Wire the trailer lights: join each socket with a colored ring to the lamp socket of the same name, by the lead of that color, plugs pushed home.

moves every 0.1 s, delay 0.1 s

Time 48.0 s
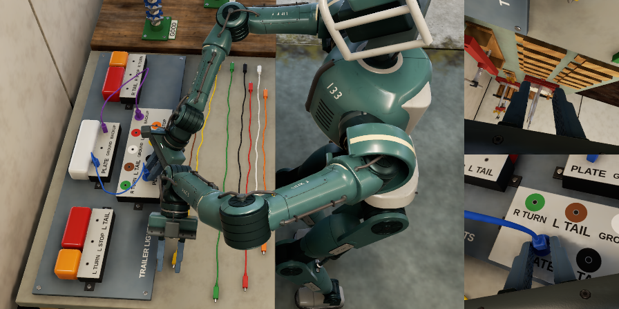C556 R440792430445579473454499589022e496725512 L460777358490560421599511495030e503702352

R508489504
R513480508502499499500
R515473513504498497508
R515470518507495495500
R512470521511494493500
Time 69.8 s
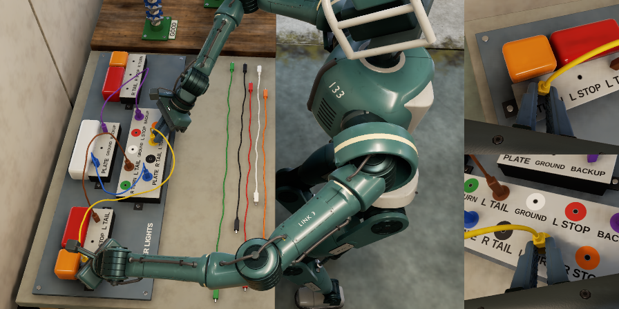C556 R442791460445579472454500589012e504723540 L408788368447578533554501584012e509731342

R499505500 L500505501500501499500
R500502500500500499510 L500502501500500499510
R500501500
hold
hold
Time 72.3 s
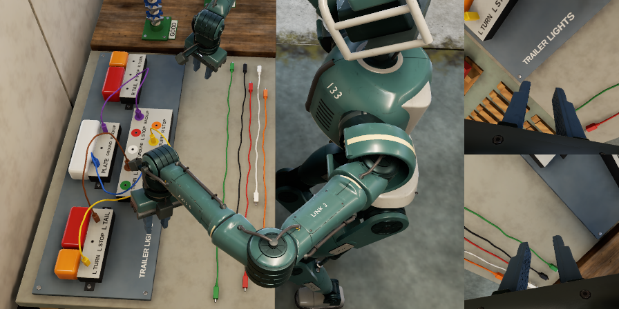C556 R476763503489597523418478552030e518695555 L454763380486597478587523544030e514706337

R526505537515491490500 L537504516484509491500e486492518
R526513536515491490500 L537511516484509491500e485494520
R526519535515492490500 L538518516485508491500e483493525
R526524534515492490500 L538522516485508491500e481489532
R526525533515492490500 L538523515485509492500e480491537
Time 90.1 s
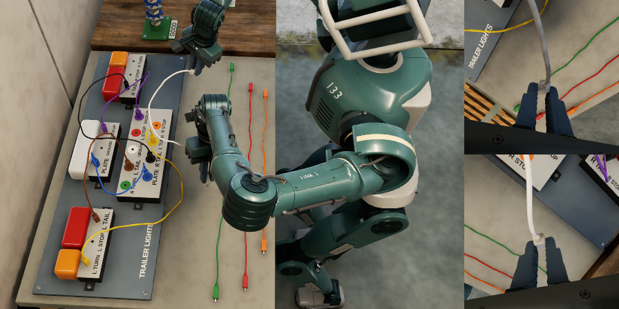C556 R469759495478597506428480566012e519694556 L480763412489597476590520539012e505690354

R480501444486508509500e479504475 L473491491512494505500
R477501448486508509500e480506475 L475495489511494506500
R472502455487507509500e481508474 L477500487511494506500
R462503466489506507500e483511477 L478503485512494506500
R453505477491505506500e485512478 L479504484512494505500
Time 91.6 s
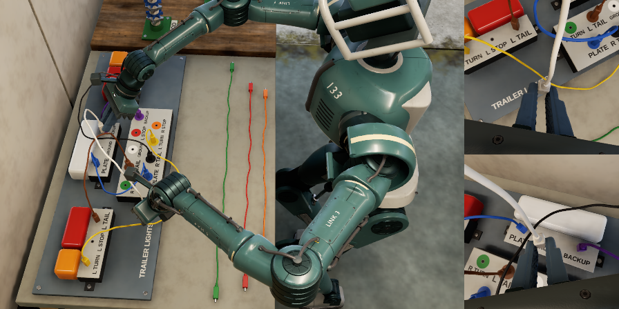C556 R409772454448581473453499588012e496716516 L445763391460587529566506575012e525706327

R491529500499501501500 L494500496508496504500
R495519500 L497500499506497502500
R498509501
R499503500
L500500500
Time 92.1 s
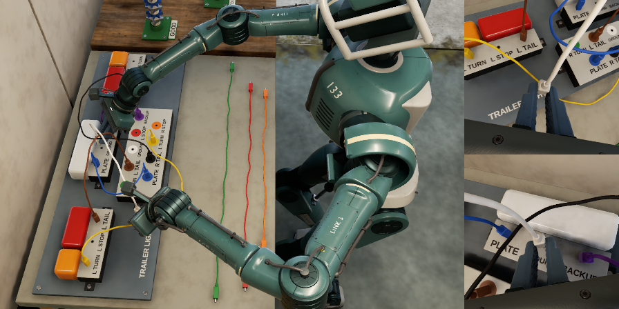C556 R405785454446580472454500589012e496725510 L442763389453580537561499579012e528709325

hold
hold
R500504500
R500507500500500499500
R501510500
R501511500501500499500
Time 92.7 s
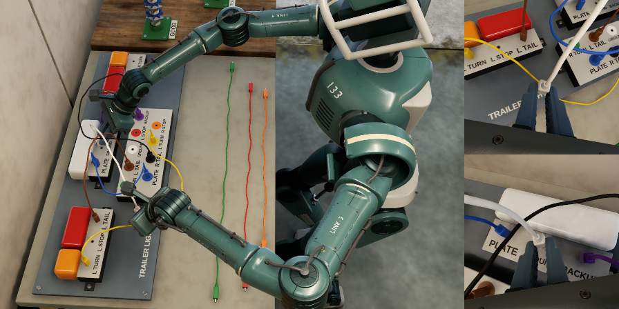C556 R405787454447580472454500589012e496726509 L442763389453580537561500579012e528709325

R500513500501500499500
R499515500
R499518501501500498500
R500520501 L498501500500500500500
R500521501
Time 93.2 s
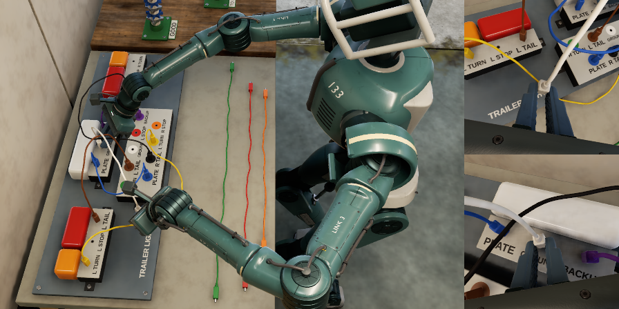C556 R405790454447581473454500589012e497729506 L442763389453580537561500579012e528709325

hold
L498502500
hold
R500516501
R500513500
R500509500501501498500
R500505500501500499500
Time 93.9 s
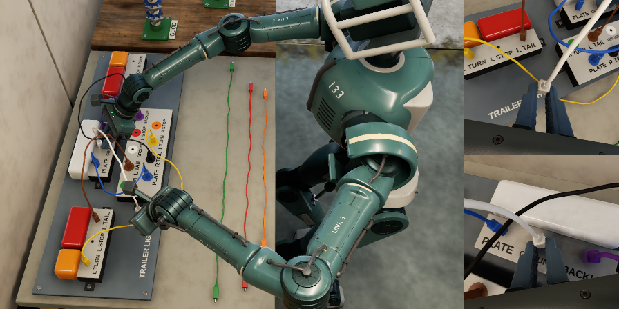C556 R405791454447580472454500589012e497729506 L442763389453580537561500579012e528709325

R500502500501500499510
hold
R500501500500500500500
R501499500
R501498501
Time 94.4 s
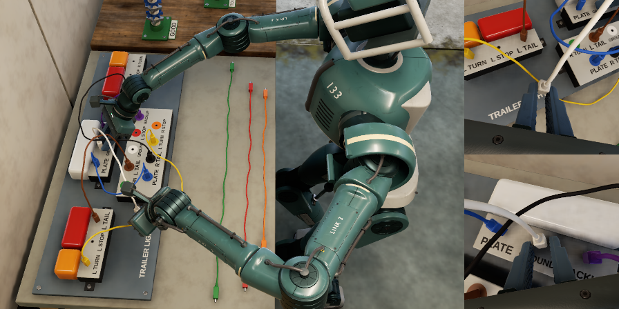C556 R405792454448581473454500589022e497729507 L441763389453580537561500579012e528709324

R503495501
R508489503
R516480507501499499500e500479528
R525474512503498498508e502472536
R535472516505497496500e505468539
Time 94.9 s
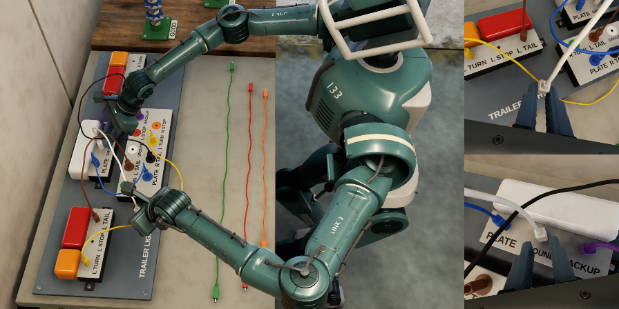C556 R408787456448581473453499589022e497725514 L442763389453580537561500579012e528710324

R542472519508496494500
R545473521510494493500
R546475521510493493500
R546476521511493492500
R546479522512493492500e513473521 L501500501
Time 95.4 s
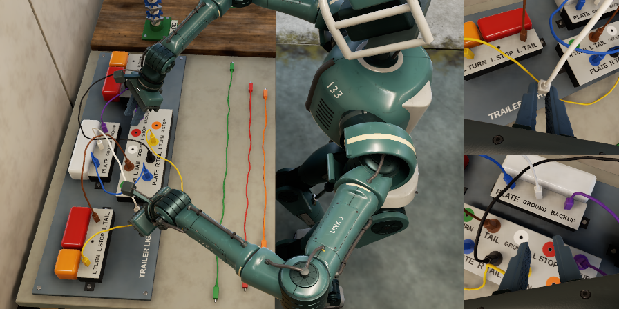C556 R429773466457588481446492584030e501710533 L442763389453580537561500579012e528709325

R544484523513492491500 L504500505500499500500
R542490525513492490500 L509499512500497500500
R539494527514492490500 L518498523500494500500
R538497528515491490500 L525498532500493500500
R537498527515491490500 L525498539500492500500
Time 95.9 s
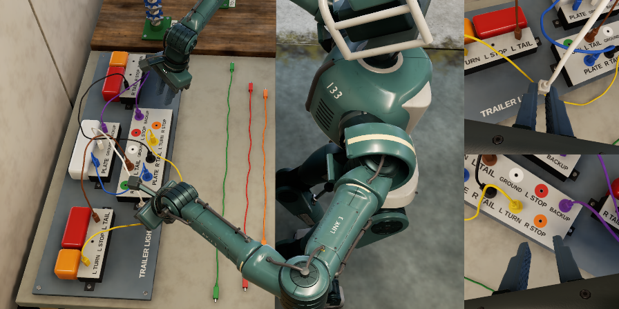C556 R450765479472596497434483573030e507699543 L445763394451580535558500582012e528709325

R537498527515491490500e509488508 L521498544500492500500e479491516
R537498528515491490500e509487507 L514498548500492500500e470489525
R537497528515491489500 L508497549500492500500
R537497528515491489500 L504498551500492500500
R536498528515491490500 L502498552501492500500
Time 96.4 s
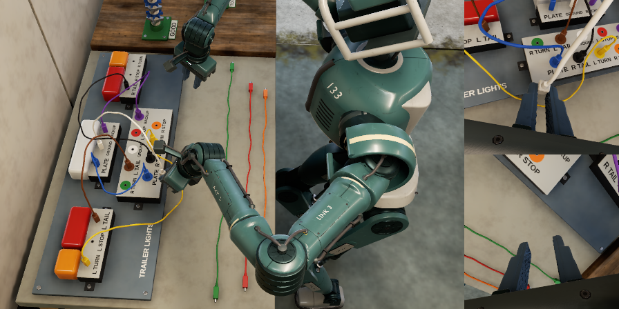C556 R469763493487597520420478556030e512694547 L455762416447580527546500589012e516705334

R536503527515491490500 L498499550501493500500e467494545
R535509525515491490500 L492500545500493500500
R533516523515492490500 L479503537500494500500
R532521522515492490500 L468505531500494500500
R531523521515491490500e494505495 L459507525500495500500
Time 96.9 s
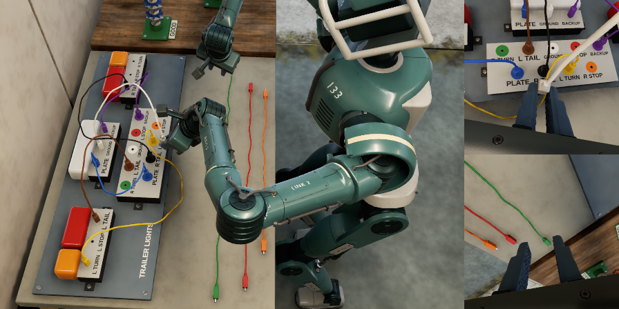C556 R487766507498590543409480536030e515693550 L452762441444580520534500594012e500703357

R531523521515491490500 L456508522500495500500
R531523521515492490500 L456510519501495501500e489509536
R531524521515492491500 L461514517500496501500
R529525520514492491500 L472521512500497501500
R526525518513492491500 L484527507500498500500
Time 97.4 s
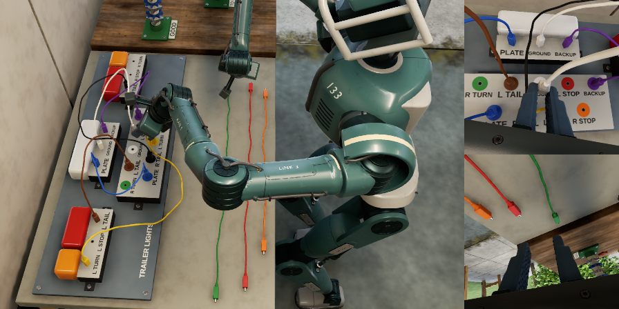C556 R504778518503575566402489517030e510698547 L430767452442580515525500597012e493708377

R518528513511493492500 L492531502
R511530507509495494500 L497531500500499500500
R505526503506497496500 L499525500
R501518501503498498500 L500517500e500507503
L500508500e500500502
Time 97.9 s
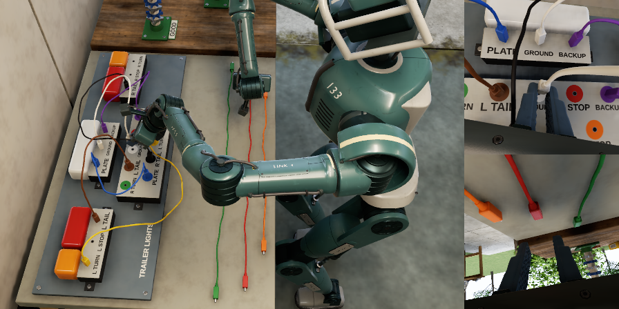C556 R512792524503561579400499504030e504710539 L426781454442580513522500598012e491717383

R500503499500500500500 Le500500501
hold
L500500500
hold
hold
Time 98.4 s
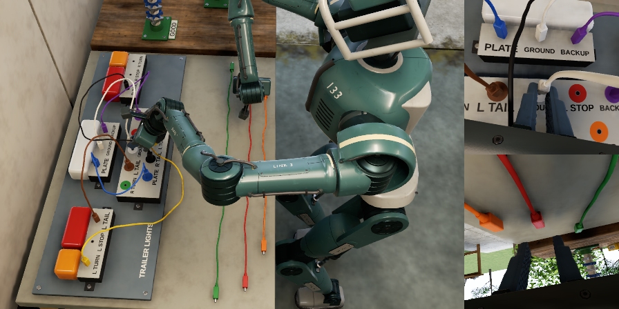C556 R512794524503560580400500504030e503712538 L426783455442580513522500598012e491718383

hold
hold
hold
hold
L501503500500500501500
L501506500500500502500
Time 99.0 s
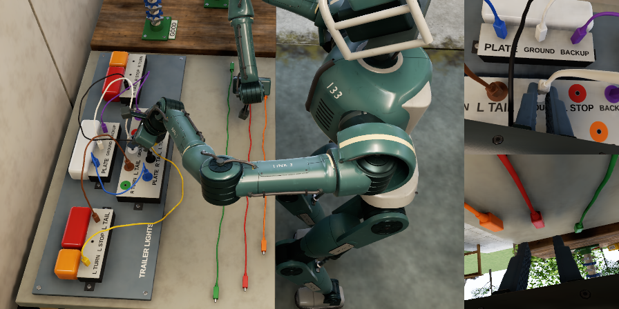C556 R512794524503560580400500504030e503712538 L426783455442580513522500598012e491718383

L501509499
L501511500499500501500
L501513500
L500515500499500499500
L499517500
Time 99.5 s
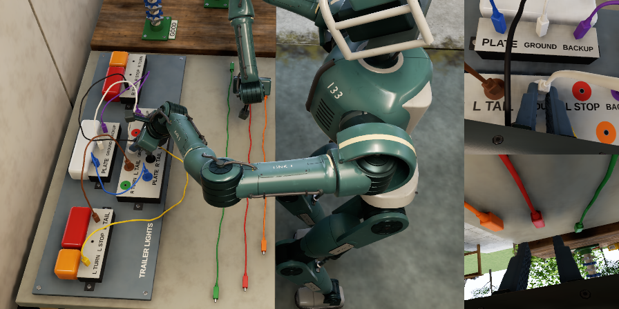C556 R512794524503560580400500504030e503711538 L426787455440579513522501597012e491720383

L499519500
L500516500
hold
hold
L500516500499500497500
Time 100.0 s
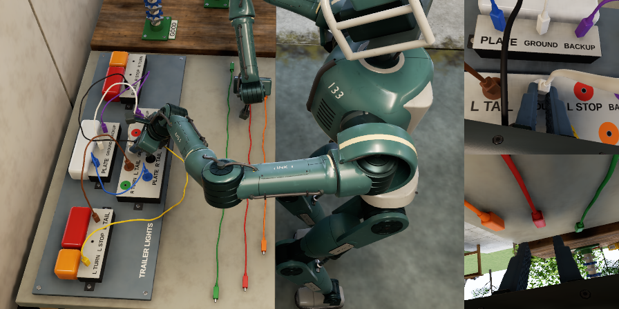C556 R512794524503560580400499504030e503712538 L426788455440579513522500598012e492722384

hold
hold
hold
hold
hold
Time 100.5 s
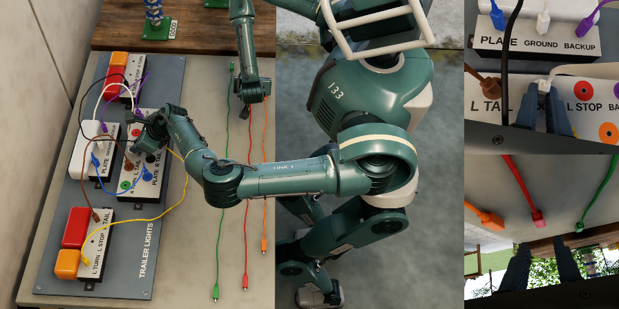C556 R512794524503560580400499504030e503712538 L426788455440579513522500598012e492722384

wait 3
L499513500499500498500
L499509500499500499500
L499506500e500498502
L499503500500500500510
L499502500
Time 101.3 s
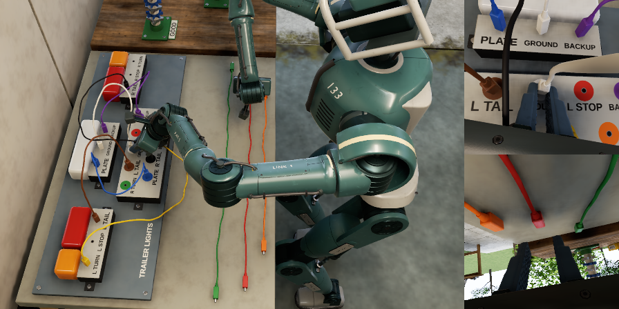C556 R512794524503560580400500504030e503712538 L426788455440579513522501598012e491721384

hold
hold
L501499500
L504495499
L509488498
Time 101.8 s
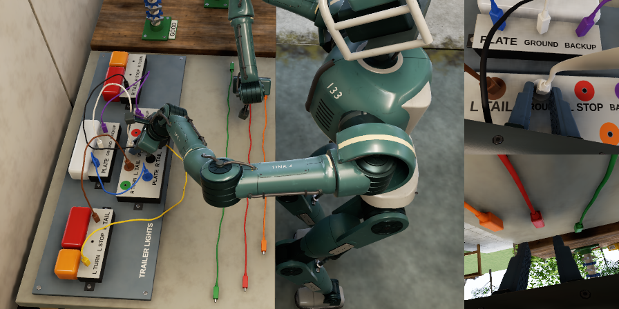C556 R512794524503560580400500504030e503711538 L426789454440579513522501598021e491721384

L516477497
L523468495499501499509
L529461493497502497500e503470484
L532457492496503496500e505467483
L534455492495503496500e506468486
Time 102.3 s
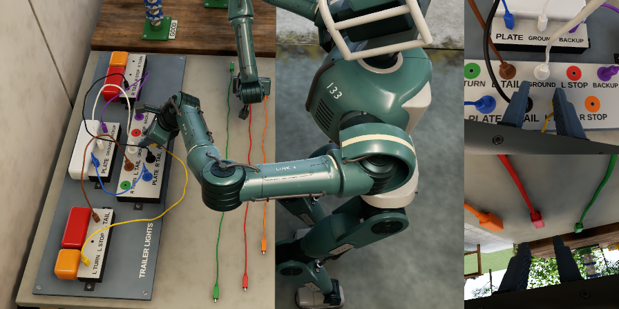C556 R512794524503560580400500504030e503711538 L437774452442581512524503597030e492712377

L534455493495504496500e508468486
L534455493495504496500
L533455492495504496500
L534456491495504496500
L533458489494504495500
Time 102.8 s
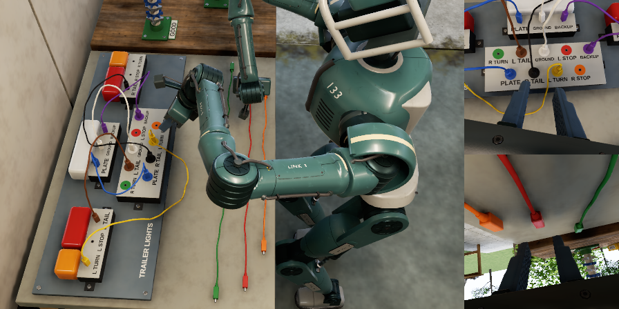C556 R512794524503560580400500504030e503712538 L455750448448585509531509595031e497696370

L531468482492505493500
L529478473491507492500e514482482
R500500500 L527490464489509491500
L525496457487510490500
L524501454486510489500
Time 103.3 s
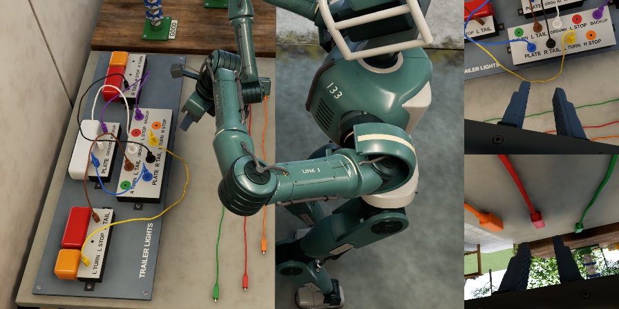C556 R512794524503560580400500504030e503712538 L471738435459591501544519588031e503686361

L524501454486511488500
L525501454486511488500
L525500453486510489500
L524501453486510489500e518501475
L523501453486511489500e519502476
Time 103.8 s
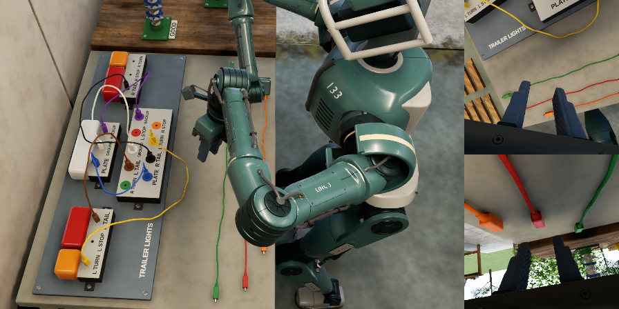C556 R512794524503560580400500504030e503711538 L483738411475596484564529571031e511687347

L522504455486511489500e518501479
L521510458486510488500e517498483
L517519463486510489500e513497489
L515527468486511489500e508499493
L513531471486511489500e501505496
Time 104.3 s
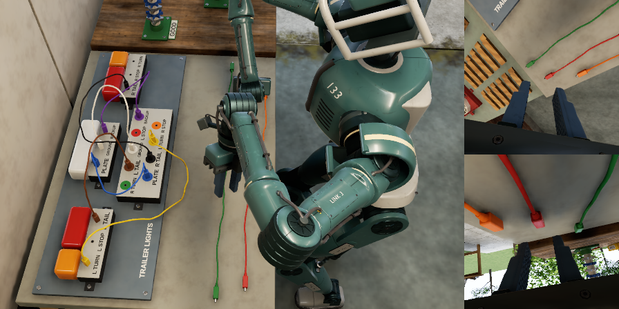C556 R512794524503560580400500504030e503712538 L494744389489592464581530550031e520687337

L512533471487510489500e497511498
L511534471487510489500
L511533472487510490500
L511533473486511490500
L511533472486511490500
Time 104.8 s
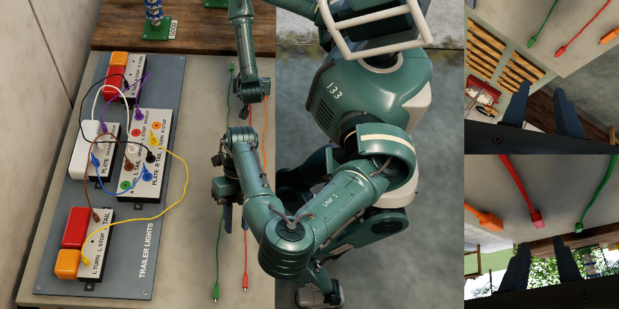C556 R512794524503560580400500504030e503711538 L500761374497583444594522527031e520692335

L511533472487511490500
L510532473487510490500e491515504
L508534478488509491500e486516510
L505536484489509492500e484524510
L503537490491507493500
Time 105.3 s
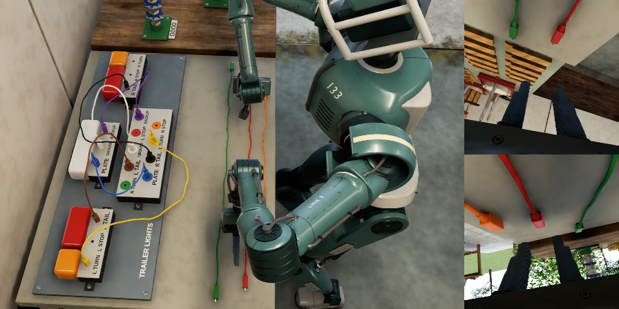C556 R512794524503560580400500504030e503712538 L505778361498568426599508506031e515701337

L502536495493506494500
L500528500495504496500
L500519501497503498500
L499509501
L500503500500500500500
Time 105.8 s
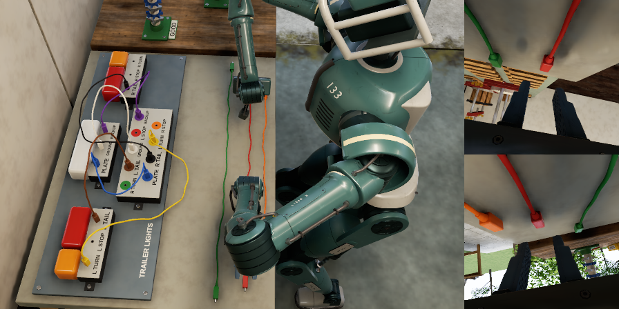C556 R512794524503560580400500504030e503711538 L505793359497560420600501497031e507713344

hold
hold
R499505501500499500490 L500505500500500500490
R499510501 L499510500
R499514501501499500500 L499514499
R499515501501499500500 L499514499501500499500
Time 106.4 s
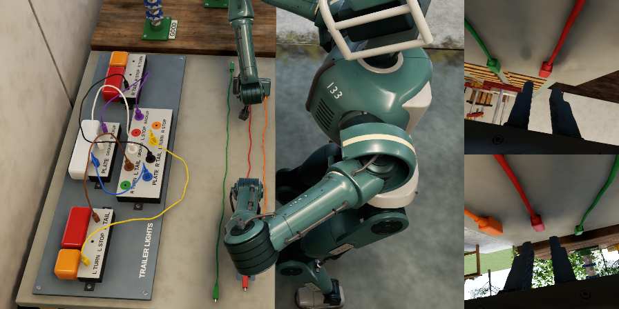C556 R512796524502560580400500503020e503713537 L505795359497560420600500497021e506715345

R499513501500499500500 L500512500
R500509500 L500508500500501500500
R500504500 L500504500
hold
R500500500
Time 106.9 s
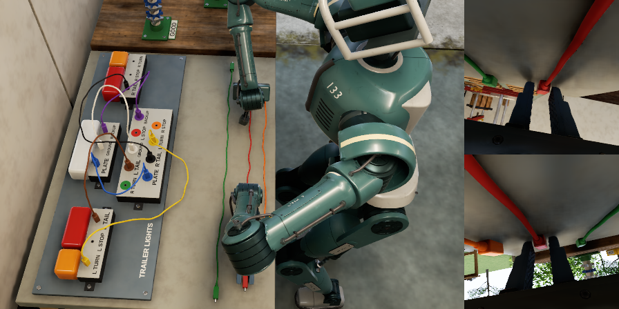C556 R512801524501560580400500502020e502717536 L505800359497560420600500496021e505718346

R500500500500500500480 L500500500500500500480
hold
hold
hold
hold
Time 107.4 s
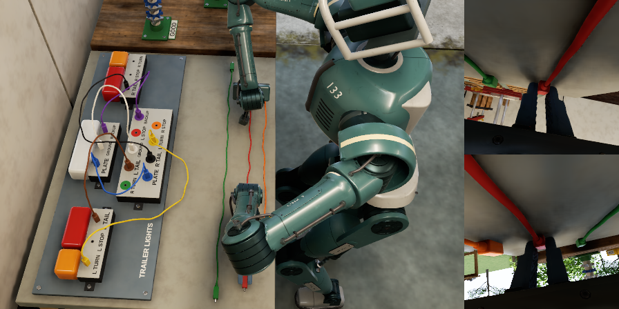C556 R512801524501560580400500502012e502717536 L505800359497560420600500496012e505718346

hold
R500494499498501501500 L500495501502499501500
R498487499497503503500e503484507 L500488501504497502500
R494476498494506506500 L497479501507495504500
R489467498491508508500 L494473501510494506500
R483462497489509510500 L491469501512492507500
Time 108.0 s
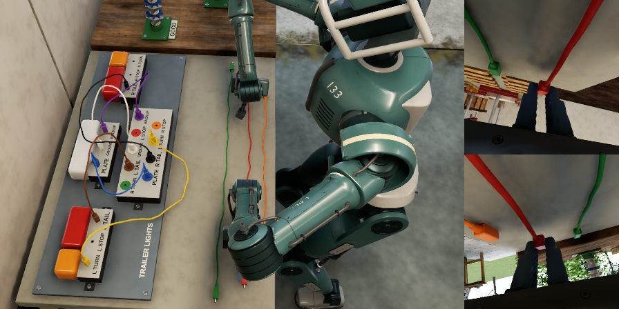C556 R510794524502565576400494508012e503711539 L504794359498566425600504501012e508714342

R478461496488510511500 L489469501513492507500
R476462495488511511500 L487470501514491508500
R475463495488511511500 L486470501514491508500e532485477
R475468491488511511500 L485472502513491508500e529488480
R474474487488511511500 L483475503513492508500e525493485
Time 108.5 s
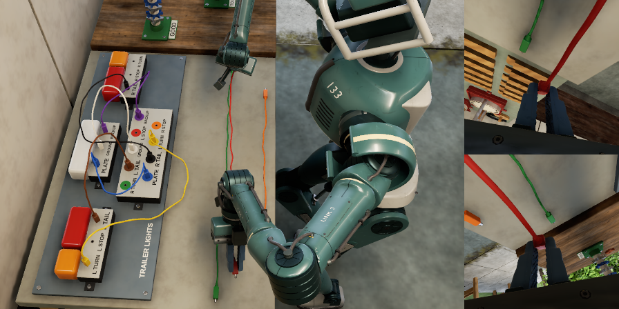C556 R498775521501580559407480529012e515697553 L498778360498582443597516519012e524704328

R474481483488510511500 L480482504513492508500
R474485480488510512500e503493501 L476487504514491508500
R474487479488511512500e501494499 L474491505514491508500
R474487478487511511500e500495498 L473492505514491508500
R474488478487511511500 L473493506513492509500
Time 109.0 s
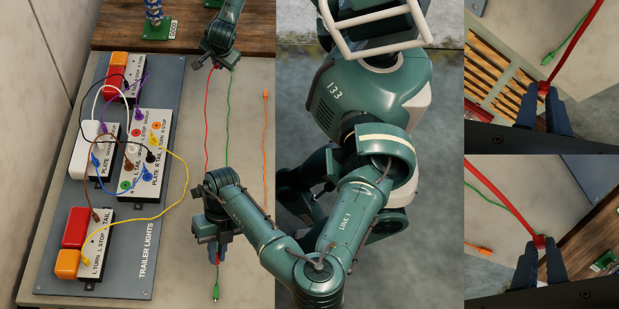C556 R485766512494591541420471552012e519692555 L486770362493593464590522538012e533702323

R474487478487510511500 L473492506514492509500
R474488478488510511500 L473492506514491508500
R475488477488511511500 L473492506514491508500
R477491475488511512500 L473492506513491508500
R480494472487511512500 L472492506514492508500
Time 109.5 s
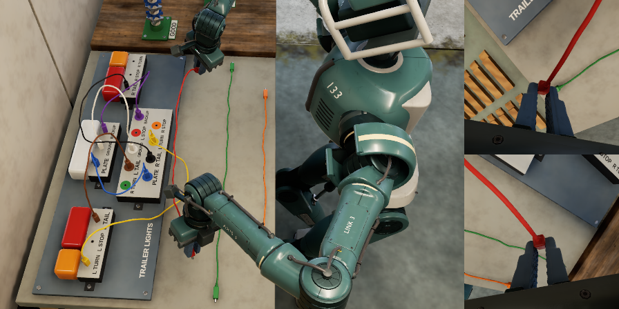C556 R471760500481596522438471573012e517692553 L472766365482597486579523557012e536703321

R482498468487510511500 L470493507514492509500
R483500466488510511500e490501488 L467496508514491509500
R484501465488511511500e489500485 L462500510513491508500
R483501466488511511500 L457503512514492508500
R478502469487510511500 L454505514514492509500e481500511
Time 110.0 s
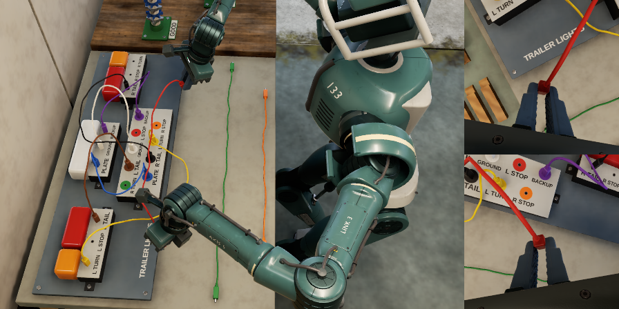C556 R463759483465593507459478589012e513692548 L455764370469595506566517573012e533705322

R471504473488510511500 L454506514514491509500
R461508479489509510500 L453507514513491509500
R453511484490509509500 L453507513513492508500
R450515489490508509500e487517484 L454508513513492508500
R454519491491507508500 L457510512511493507500
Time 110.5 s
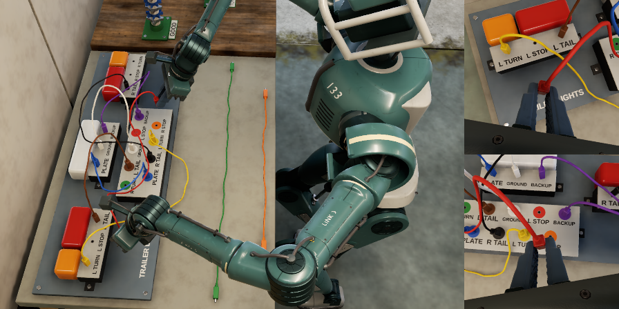C556 R444763470449586496478492597012e506699540 L430767377454586522552506585012e523707329

R465526494494505506500 L463517510508495505500
R476533497496504504500 L468523508505497503500
R484538500498502503500 L473527507502499502500
R490538500498501502500 L477527506e481514521
R494529500499501502500 L483522504
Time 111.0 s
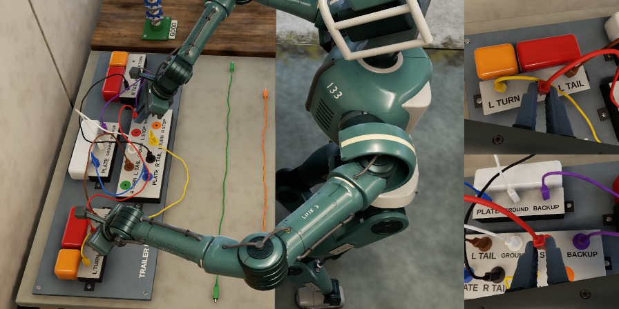C556 R429779468442581493486499599012e501710533 L413777381447580528546499589012e511715338

R496519500e498510496 L489514502
R498509500e499503497 L495506500
Re500499499 L499502500
hold
hold
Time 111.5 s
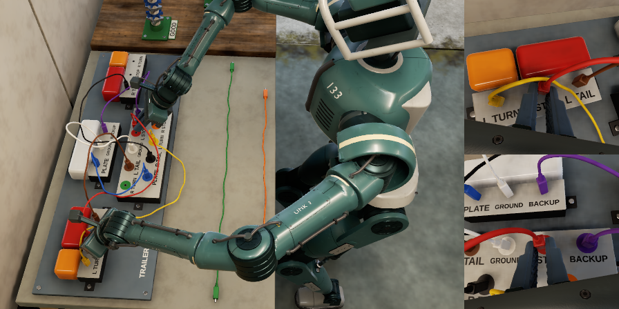C556 R428786468440580492487500599012e500715531 L409783382447580528546500589012e507718344

hold
hold
hold
hold
hold
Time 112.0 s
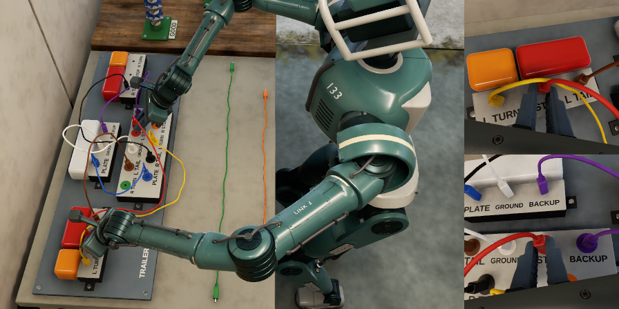C556 R428786468441580492487500599012e500715531 L409782382447580528546500589012e507718344

hold
hold
hold
hold
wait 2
R499503501 L500503501500500501500
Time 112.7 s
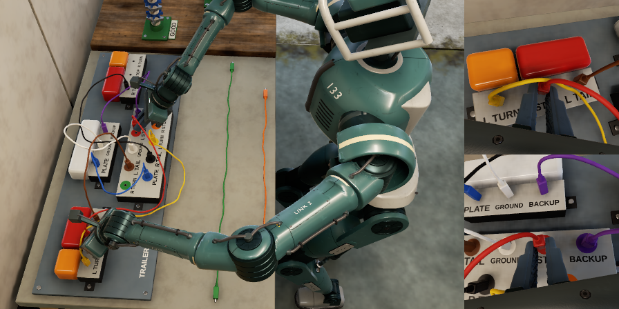C556 R428786468441580492487500599012e500715531 L409782382447580528546500589012e507718343

R499506501 L500506501
R499509501 L500510501500500501500
R499510500 L500511500
R500512500 L500513500
R501515500500500499500 L500514500
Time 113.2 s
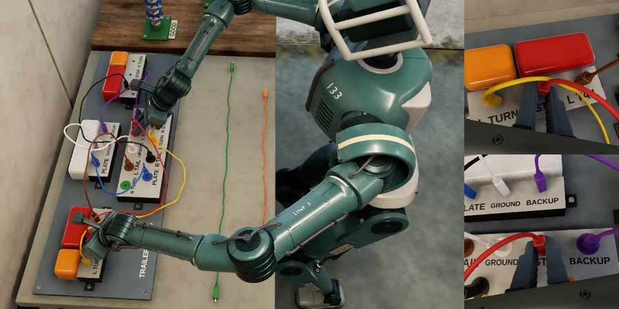C556 R428790468440580492487500599012e500717531 L409786383445579528546500589012e507720344

R500517500 L500518500499500498500
R500518500501500497500 L499520500
R500515500 L500520500
hold
hold
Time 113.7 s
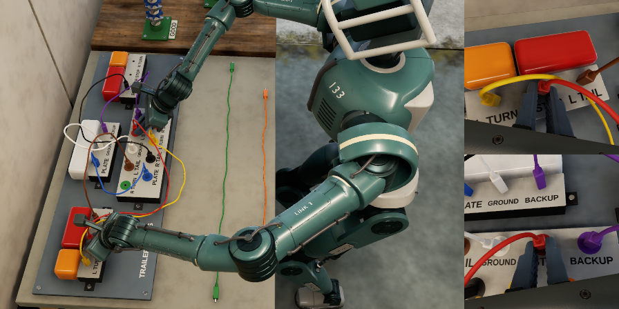C556 R428791468439579493487499599012e500719530 L409788383444578528546501589012e506722344

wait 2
R500512500500500497500 L500512500
R500508500500500498500 L500508500499500498500
R500505500 L500505500
R500502500500500499510 L500502500500500499510
R500501500 L500501500
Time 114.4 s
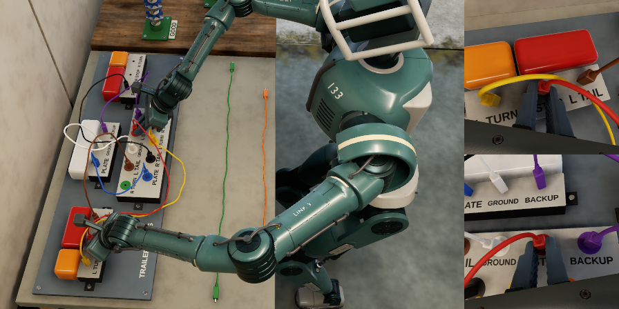C556 R428791468440579493487499599012e500719530 L409788383445579528546501589012e507722344

hold
hold
R501499500 L500499500
R504495500 L503496498
R509488501e501489506 L507490496
